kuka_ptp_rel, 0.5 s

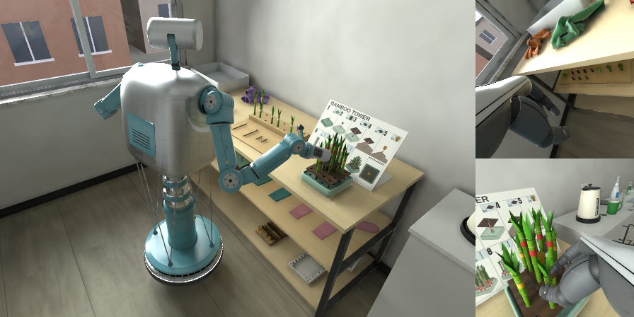R joints -21 27 60 123 42 -66 62, 337 -596 155, 68 19 -71, 26 -97 -1, 14, tips 15 27 124, 15 67 125, 7 45 68. L joints -29 39 36 129 29 -75 38, 325 500 58, 0 0 -100, -82 -57 0, 12, tips 15 -27 124, 15 -67 125, 6 -43 74. Torso joints 296. Base. Camera -726 -954 879, 65 50 -57, 62 -78 2

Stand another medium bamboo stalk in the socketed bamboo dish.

R: PTP_REL {A1 -4.48, A2 -2.27, A3 7.13, A4 3.68, A5 7.14, A6 -1.39, A7 -3.27}
R: GRIP(12.0)
R: SET_index({index_x 0.3, index_y -1.0, index_z 0.2})
R: SET_middle({middle_x 0.1, middle_y -1.9, middle_z 4.4})
L: GRIP(12.7)
